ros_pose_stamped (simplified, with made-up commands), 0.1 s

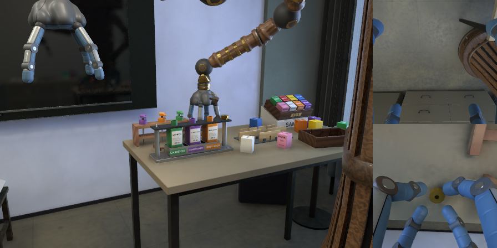R 605 -509 48, 0 0 -100, 98 19 0, 42, tips 0 -31 178, 31 0 179, 0 31 179, -31 0 178. L 650 265 360, 0 0 -100, 13 -99 0, 195, tips 0 110 179, 110 0 179, 0 -110 179, -110 0 179. Base. Camera -4 834 418, 45 -86 -24, -89 -46 0
right_pose: {position: {x: 0.6051, y: -0.5095, z: 0.0484}, orientation: {x: 0.635, y: 0.772, z: -0.001, w: 0.001}}
right_gripper: {position: 0.0424}
right_thumb: {thumb_x: 0.0000, thumb_y: -0.0308, thumb_z: 0.1785}
right_index: {index_x: 0.0307, index_y: 0.0003, index_z: 0.1786}
right_middle: {middle_x: 0.0002, middle_y: 0.0312, middle_z: 0.1792}
right_ring: {ring_x: -0.0309, ring_y: 0.0002, ring_z: 0.1784}
left_pose: {position: {x: 0.6504, y: 0.2651, z: 0.3598}, orientation: {x: 0.998, y: 0.065, z: 0.001, w: 0.001}}
left_gripper: {position: 0.1954}
left_thumb: {thumb_x: 0.0000, thumb_y: 0.1097, thumb_z: 0.1789}
left_index: {index_x: 0.1098, index_y: 0.0000, index_z: 0.1788}
left_middle: {middle_x: 0.0000, middle_y: -0.1098, middle_z: 0.1788}
left_ring: {ring_x: -0.1098, ring_y: 0.0000, ring_z: 0.1788}
base: {forward: 0.0000, left: 0.0000, turn_left: 0.000}

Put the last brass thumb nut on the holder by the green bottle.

right_pose: {position: {x: 0.6091, y: -0.5104, z: 0.0470}, orientation: {x: 0.636, y: 0.772, z: -0.001, w: 0.001}}
right_gripper: {position: 0.0420}
right_thumb: {thumb_x: 0.0000, thumb_y: -0.0303, thumb_z: 0.1785}
right_index: {index_x: 0.0302, index_y: 0.0001, index_z: 0.1781}
right_middle: {middle_x: 0.0000, middle_y: 0.0308, middle_z: 0.1785}
right_ring: {ring_x: -0.0312, ring_y: -0.0004, ring_z: 0.1784}
left_pose: {position: {x: 0.6506, y: 0.2651, z: 0.3597}, orientation: {x: 0.998, y: 0.065, z: 0.001, w: 0.001}}
